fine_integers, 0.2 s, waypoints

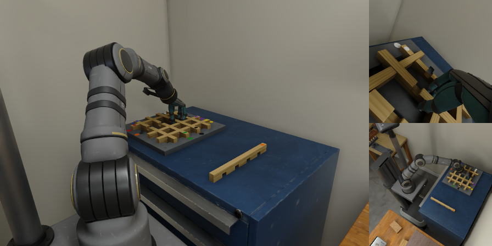R 519 351 28, -4 6 -100, 100 2 -4, 14, tips 13 23 106, 18 50 107, 2 50 105. Base. Camera -93 -379 390, 62 70 -36, 74 -68 -3
51893,35119,2840,-21506,-21959,-259,1443,1272,2326,10648,1815,5045,10672,171,5013,10545,0,0,0

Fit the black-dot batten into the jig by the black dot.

51818,34912,4979,-21608,-21872,-254,1807,1272,2126,10648,1815,5345,10672,171,5313,10545,-3,-15,0
